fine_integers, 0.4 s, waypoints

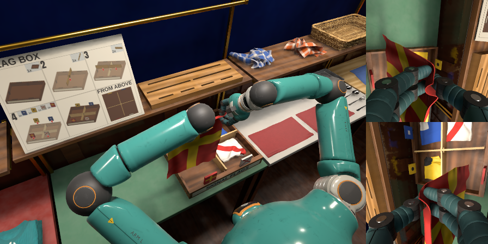R 451 -103 1208, 57 1 -82, -82 1 -57, 0, tips 0 -7 146, 12 4 147, -12 5 147. L 454 92 1210, 58 -1 -81, 81 0 58, 0, tips 0 9 146, 12 -2 147, -12 -2 147. Base. Camera -9 330 1795, 61 -35 -71, -48 -88 2
45123,-10318,120770,-18668,18765,-5739,0,0,-685,14648,1151,383,14709,-1152,545,14686,45431,9229,121004,18709,18560,5884,0,0,935,14589,1152,-199,14696,-1152,-245,14739,0,0,0

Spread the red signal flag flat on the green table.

45110,-10331,120806,-18668,18760,-5749,0,0,704,13985,1152,-697,14202,-1151,-412,14243,45407,9239,121068,18698,18549,5890,0,0,-387,13952,1152,814,14186,-1151,856,14216,11,125,0
